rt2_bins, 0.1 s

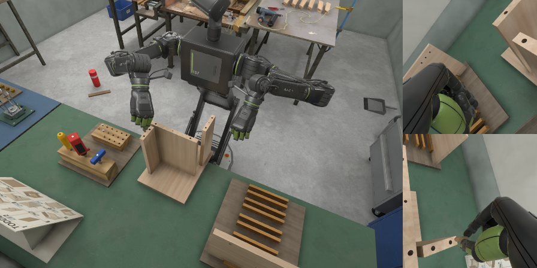R 563 -39 1143, 20 -16 -97, 69 72 2, 0, tips 15 38 124, 16 56 126, 6 45 63, -10 43 56, -22 42 51. L 404 283 1088, 1 9 -100, -98 17 0, 0, tips 21 -44 81, 18 -47 124, 6 -43 74, -9 -40 66, -22 -39 60. Base. Camera 990 355 1778, -60 -23 -77, -42 91 6

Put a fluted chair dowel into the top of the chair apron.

0 128 128 127 127 128 128 254 128 128 128 128 128 128 128 128 128 128 128 128 128 128 128 128 128 128 128 128 128 255 128 128 128 128 128 128 128 128 128 128 128 128 128 128 128 128 128 128
